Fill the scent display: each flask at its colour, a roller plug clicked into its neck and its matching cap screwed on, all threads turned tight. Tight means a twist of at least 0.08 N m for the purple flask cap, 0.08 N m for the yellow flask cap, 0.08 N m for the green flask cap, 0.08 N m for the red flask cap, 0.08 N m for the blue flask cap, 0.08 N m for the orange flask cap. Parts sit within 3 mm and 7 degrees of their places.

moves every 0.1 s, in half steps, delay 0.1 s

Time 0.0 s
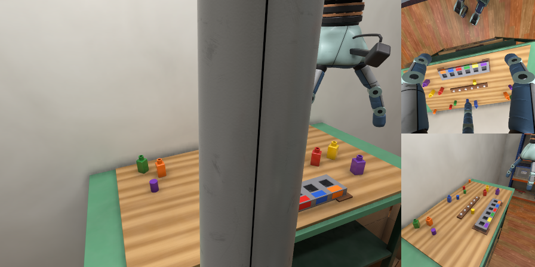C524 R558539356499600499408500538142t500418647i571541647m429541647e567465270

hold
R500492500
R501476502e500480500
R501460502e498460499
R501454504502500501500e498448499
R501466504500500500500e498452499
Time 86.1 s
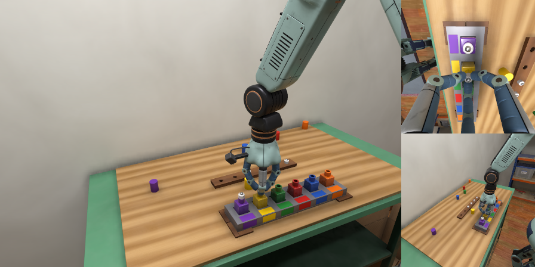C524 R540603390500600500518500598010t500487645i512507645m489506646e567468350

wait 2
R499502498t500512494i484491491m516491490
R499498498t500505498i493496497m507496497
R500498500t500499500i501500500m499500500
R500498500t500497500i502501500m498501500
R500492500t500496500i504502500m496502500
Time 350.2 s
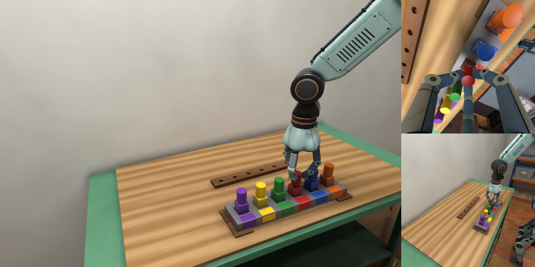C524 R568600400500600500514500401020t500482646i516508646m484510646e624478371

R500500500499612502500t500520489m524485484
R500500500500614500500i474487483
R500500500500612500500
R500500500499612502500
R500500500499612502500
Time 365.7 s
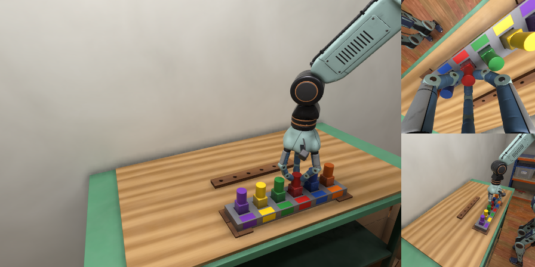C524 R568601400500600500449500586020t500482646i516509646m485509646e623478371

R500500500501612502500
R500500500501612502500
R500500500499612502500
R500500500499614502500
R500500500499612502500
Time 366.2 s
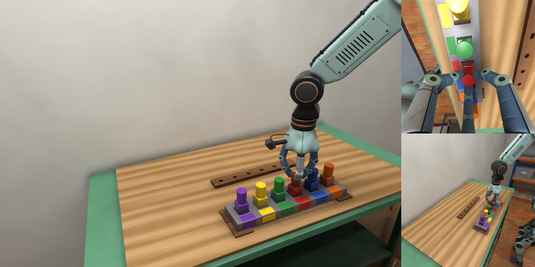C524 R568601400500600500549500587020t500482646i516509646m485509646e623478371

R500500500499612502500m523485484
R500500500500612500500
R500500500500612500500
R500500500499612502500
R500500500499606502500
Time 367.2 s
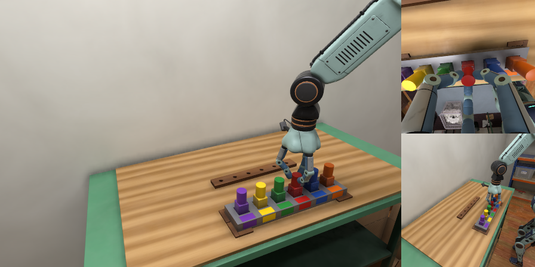C524 R568601400500600500596500471020t500482646i516509645m485509646e623478371

R500498500501488498500t500501500i499500500m501500500
R500498500500464500500t500498500i502501500m498501500
R500498500500438500500t500496500i504502500m497502500
R500498500500416500500t500496500
R500498500500400500500t500497500
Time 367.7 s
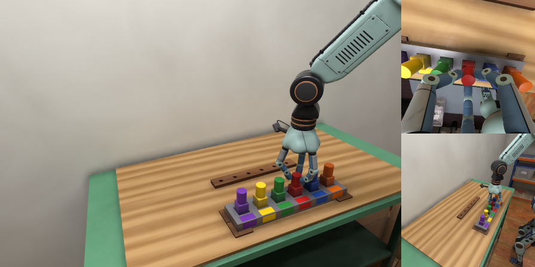C524 R568601400500600500599500514028t500478646i519511646m482511646e623478371

R500500500501394498500t500498500i502501500m498502500
R500500500501390498500t500498500m497502500
R500500500500392500500
R499500502500392500500i501501501
R499500502501390498500
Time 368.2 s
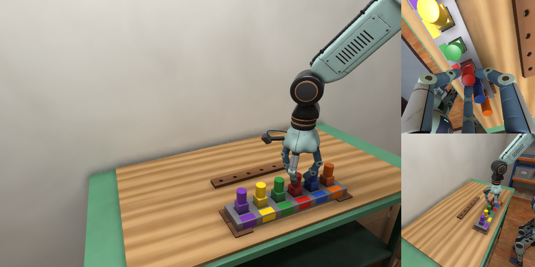C524 R568600400500600500541500591033t500475646i521512646m479513646e624478371

R500500500501398498500m499500501
R500500500500436500500
R500500500
hold
hold
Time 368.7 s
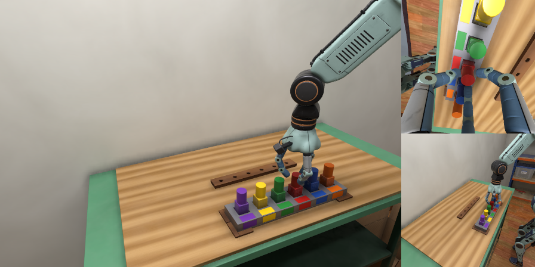C524 R568600400500600501492499600035t500475646i522513647m477513647e624478371

R500500500498504499500t500504501i496497500m505497500
R500500500498508499500
R500500500500516500500t500505500i495497500m505497500
R500502500500524500500t500506500i495497500m505497500
R500502500500544500500t500506500i495497500m505497500
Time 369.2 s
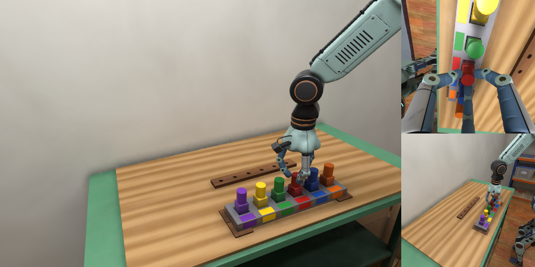C524 R568601400500600500504500600024t500480647i517510647m482510647e623478371

R500500500500562500500t500504498i495497497m505497497
R500502500500574500500t500511494i485491491m515491491
R500502500500580500500t500519489i476487484m524485484
R500500500499582502500t500521488i473486482m525484482
R500500500499582502500i472488482m524483483
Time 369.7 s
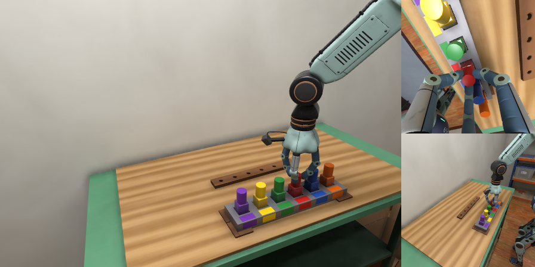C524 R568601400500600500566500575020t500482646i517507646m486511646e623478371

R500500500500582500500t500520489m522482483
R498500501500580500500i471490482m521481484
R498500501500582500500i470492482m519479484
R500500500500578500500i470495483m518476484
R500500500500560500500i470499484m516473484
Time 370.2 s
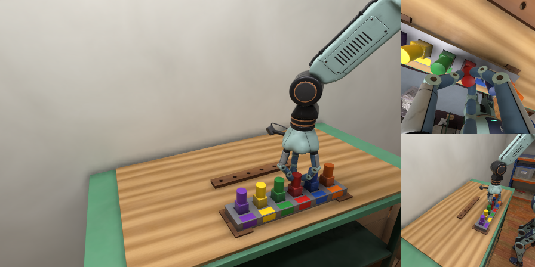C524 R567601400500600499599500511020t500483646i518500645m491517645e623479371

R502500501500540500500i469502485m514469484
R501500498500530500500i474506489m514467483
R501500498500528500500t501519489i475508489m514466482
R501500498500528500500t501520489i475509489m513464482
R500500500500490500500t501520489i478509491
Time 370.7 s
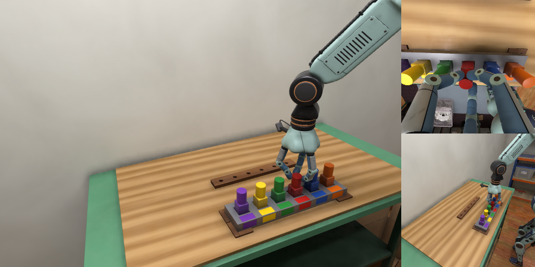C524 R568601400500600499598500480013t500484645i508501642m490516645e623479371

Rt501520489i483508493
hold
R497502495t501519489i488502494
Rt501520489i493496496
Rt500510495i498497498m511483491
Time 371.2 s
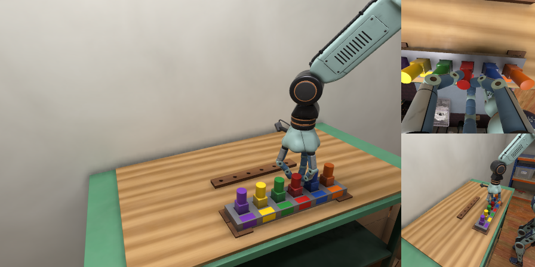C524 R568601400500600499599500489016t500482646i501511641m489514646e623479372

R497500495t500501500i501499500m500500501
Rt500498500i502501500m498501500
R497498497500498500500t500497500i504501500m496502500
R499496498t500490500i514505502m489502500
R499490498t500484500i523509503m484505500
R500474500t500488500i525505504m483501500
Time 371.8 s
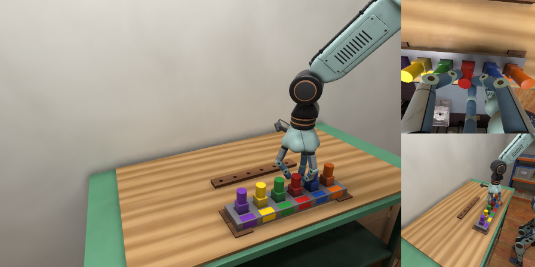C524 R567600400500600499599500489029t500475646i510515643m483518646e624478371

R500456500t500495500i515501503m491499500
R502438501i506498502m497497501
R502420501502500501500
R500416500
R501426498
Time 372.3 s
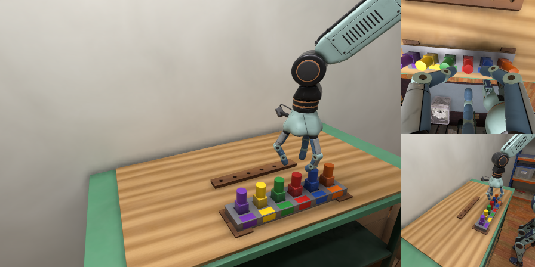C524 R568584400499600500599501489051t500467646i529517647m471517647e632471366

R500448500
R500468500
R500482500
hold
hold
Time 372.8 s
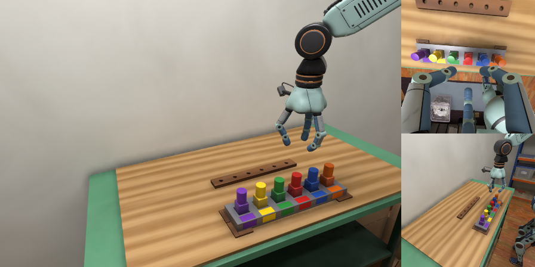C524 R568573400500600500599501490051t500467646i529517647m471517647e635468364

hold
hold
R500514500501482498500t500504500i496497500m505497500
R500528500501460498500
R498548499498434499500t500504500i496497500m505497500
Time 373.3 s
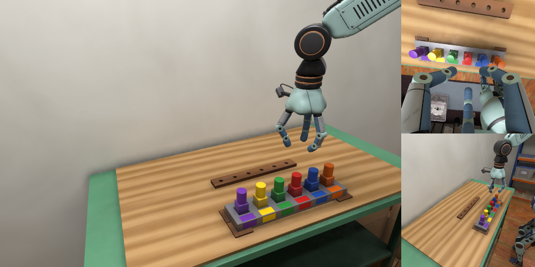C524 R568577400501600500600499504044t500469646i526515647m474515647e633469365

R499562498500412500500t500504501i496498500m503498500
R501570498500402500500t500502501i499500500m501499500
R501568498500406500500t500505498i492496497m508495497
R500562500500440500500t500502499i499499499m502499499
R500556500500474500500t500501500i499500500m499500500
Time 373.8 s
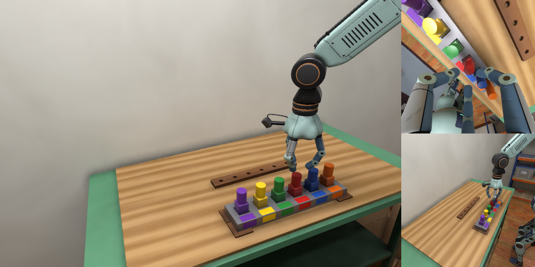C524 R568594399501600500570500572031t500475646i520512645m481511645e626475369

R500544500m497502501
R500528500m498501501
R501514498
hold
R500500500
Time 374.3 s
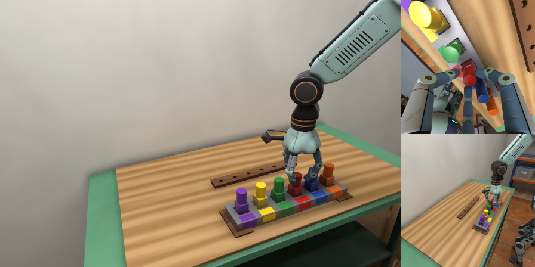C524 R568601399500600500567500574035t500474647i522513646m478513647e623478371

hold
Rt500505500i497498500m504497500
R500498500
Rt500505500i497498500m504497500
R500498500501500502500t500505500i497498500m505498500
R500500500t500505500i497498500m505498500
R500500500500502500500t500505500i499499500m505498500
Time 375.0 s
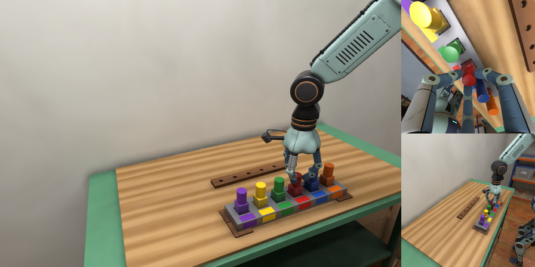C524 R568601399499600500567500574025t500481647i519511647m482510647e624478371

Rt500504498i495497498m505497497
R500502500500504500500t500511494i485491492m515491491
R500502500500506500500t500518490i476486485m523486484
R500500500500510500500t500514493i481489489m519489489
R500500500500512500500i481489489
